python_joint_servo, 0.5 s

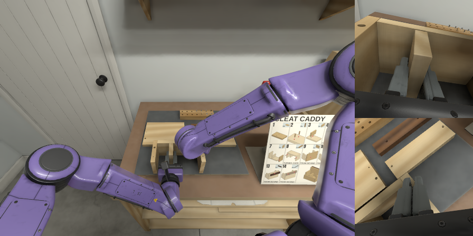R joints 146 23 35 132 -73 -82 -20, 450 -219 139, 46 -46 -76, -71 -71 0, 6. L joints 93 -2 51 109 -142 -108 -17, 479 -90 55, 94 -25 -21, -26 -97 0, 22. Torso joints 745. Base. Head -15 43. Camera 129 -22 616, 71 -20 -68, -27 -96 0
right.servo_j([2.554, 0.408, 0.611, 2.307, -1.270, -1.426, -0.353])
right.gripper.move(0.006)
left.servo_j([1.627, -0.033, 0.893, 1.901, -2.473, -1.889, -0.293])
left.gripper.move(0.022)
torso.move(0.745)
base.move(0.000, 0.000, 0.000)
head.move(-0.270, 0.750)

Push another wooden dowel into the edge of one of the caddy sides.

right.servo_j([2.591, 0.420, 0.619, 2.307, -1.233, -1.435, -0.387])
right.gripper.move(0.016)
left.servo_j([1.630, -0.031, 0.893, 1.906, -2.476, -1.885, -0.293])
left.gripper.move(0.000)
